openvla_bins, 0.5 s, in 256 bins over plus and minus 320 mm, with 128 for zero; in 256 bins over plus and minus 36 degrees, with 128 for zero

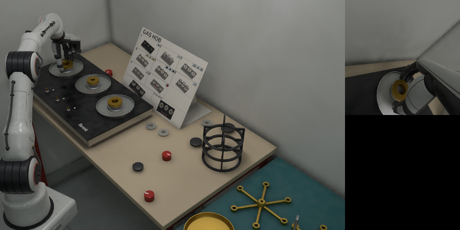R -505 -244 2115, 0 81 59, 16 -58 80, 75, tips 21 18 177, 33 114 178, 9 114 178, -14 56 91, -30 56 83. Base. Camera 1187, 0 -79 -61

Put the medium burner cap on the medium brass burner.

128 123 124 128 128 128 140 128 128 128 128 128 128 128 128 128 128 128 129 128 128 128 128 128 128
